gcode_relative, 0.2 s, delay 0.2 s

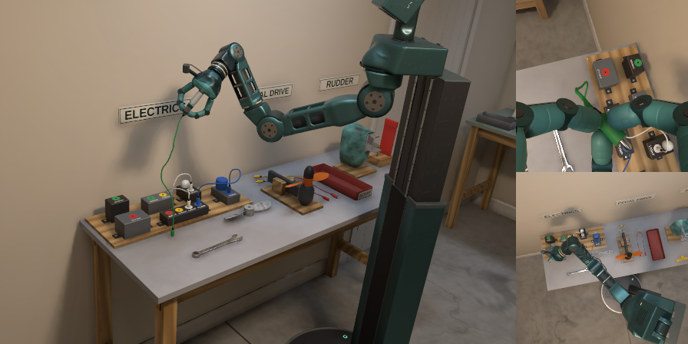R 640 -150 1248, 58 2 -81, -21 -96 -18, 9, tips 0 -10 136, 12 7 137, -12 7 136. Base. Camera 791 1428 1773, -23 -88 -41, -97 21 9

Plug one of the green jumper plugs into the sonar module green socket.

G91 G1 X-24.1 Y-6.5 Z-37.3 A1.0 B-0.9 C-1.0 S0.0
M100 (index) -1.0 0.0 -1.0
